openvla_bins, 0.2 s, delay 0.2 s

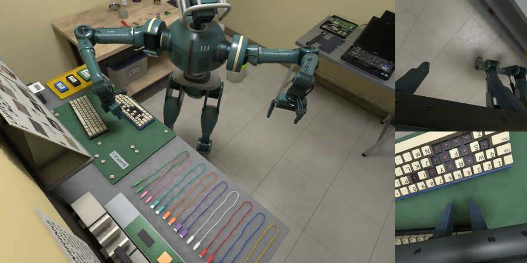R -415 -86 1216, 5 50 87, 69 61 -39, 26. L 374 -61 1031, -8 60 80, -97 -23 8, 110. Base. Camera 1825, 8 -60 -80

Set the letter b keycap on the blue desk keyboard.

110 158 109 126 130 132 60 128 128 128 128 128 128 255 128 128 128
